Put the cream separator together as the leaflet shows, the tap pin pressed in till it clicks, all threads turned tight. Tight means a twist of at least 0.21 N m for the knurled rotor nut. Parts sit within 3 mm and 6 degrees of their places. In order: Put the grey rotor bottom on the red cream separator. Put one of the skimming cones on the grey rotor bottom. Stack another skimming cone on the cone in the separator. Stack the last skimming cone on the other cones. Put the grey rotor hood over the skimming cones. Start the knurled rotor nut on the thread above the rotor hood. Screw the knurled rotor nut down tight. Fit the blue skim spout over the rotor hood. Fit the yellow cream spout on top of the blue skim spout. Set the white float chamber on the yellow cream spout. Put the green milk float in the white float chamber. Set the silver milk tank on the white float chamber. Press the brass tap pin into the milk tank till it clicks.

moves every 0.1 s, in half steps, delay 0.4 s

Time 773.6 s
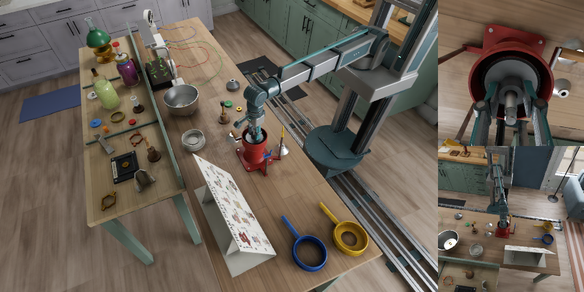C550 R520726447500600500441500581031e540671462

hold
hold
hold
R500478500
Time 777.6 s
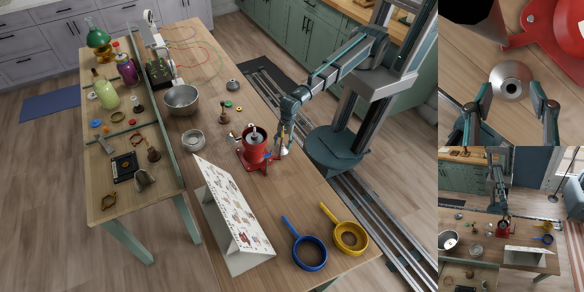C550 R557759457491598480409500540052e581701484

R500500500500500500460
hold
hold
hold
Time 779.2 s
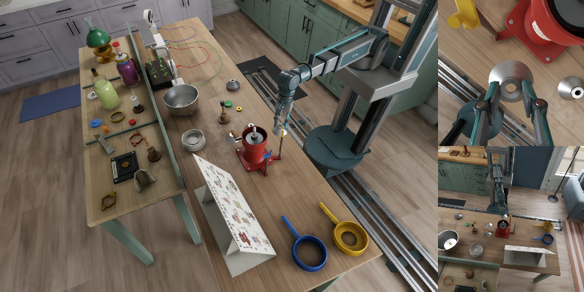C550 R553728466491598480409500540031e578678492

R415422445
R405448424
R402474413
R407494412
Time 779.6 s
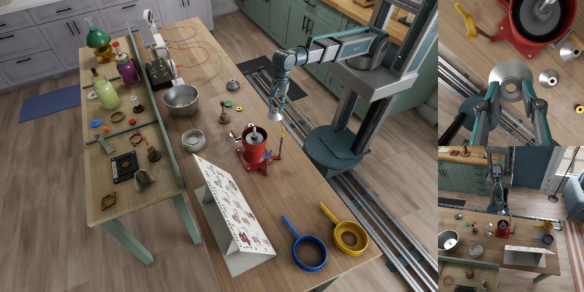C550 R545707469491598480409500540031e572659494

R430516431
R454532455
R477530480
hold
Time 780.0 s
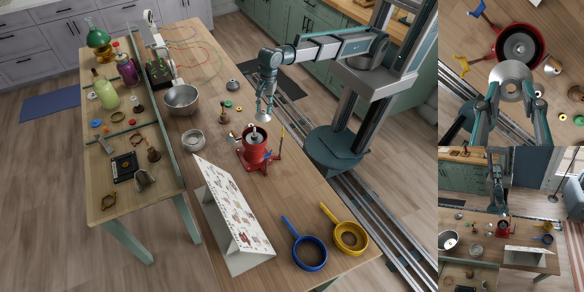C550 R529698456491598480409500540031e556649483

hold
hold
R500514500
R501530498
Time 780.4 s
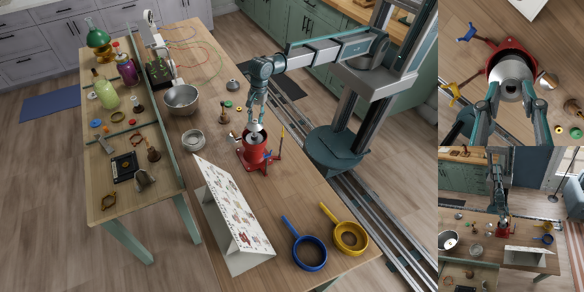C550 R521702448491598480409500540031e546652474

R501546498
R500552500
R500554500
R500554500
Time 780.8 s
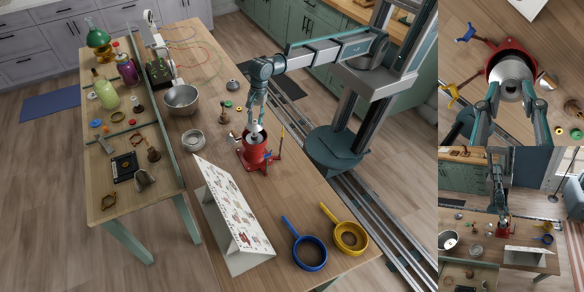C550 R521703448491598480409500540031e546653474

R500554500
R500548500
R500538500
R500526500500500500513
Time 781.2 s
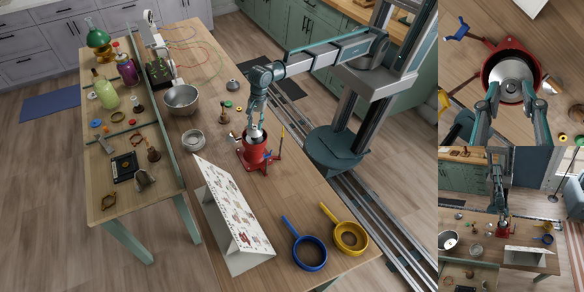C550 R521713448491598480409500540031e546660474

R500514500
hold
hold
hold
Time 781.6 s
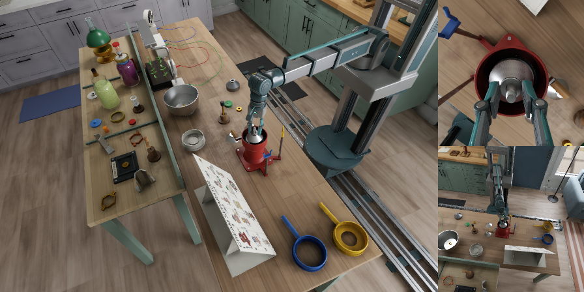C550 R521721448491598480409500540031e546668474

hold
R500478500
R499454502500500500508
R500438506
R501442517503500499500
R501472542508500496500
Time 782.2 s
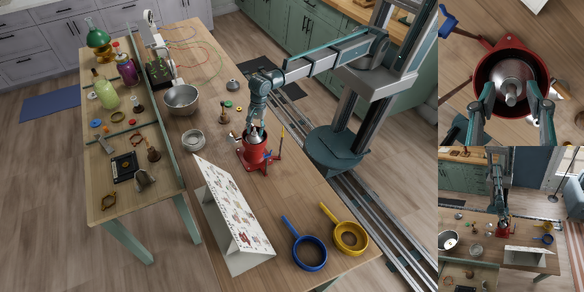C550 R521722448491598480409500540044e546670474

R498504569510500495500
R499538592510500495500
R500560603510500495500
R500572608512502496500
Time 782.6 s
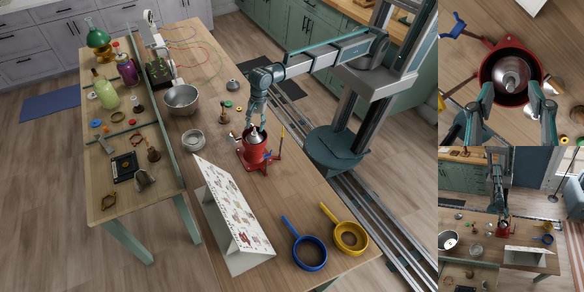C550 R521713449491598480409500540052e546662474

R498578607512500496500
R498580607512500496500
R499582605512500496500
R500584597512500496500
